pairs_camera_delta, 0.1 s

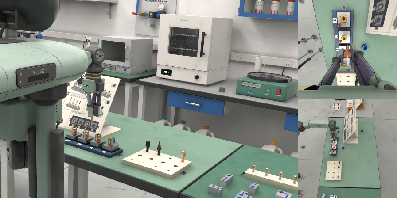R -240 57 1641, -6 97 21, 54 -15 83, 16. Base. Camera 584, 7 -97 -22

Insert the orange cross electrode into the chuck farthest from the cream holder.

position x=-46 y=-6 z=+19 rotation rx=+0.2 ry=+0.0 rz=+0.2 grip=-7 | base forward=+0 left=+0 turn_left=+0.0
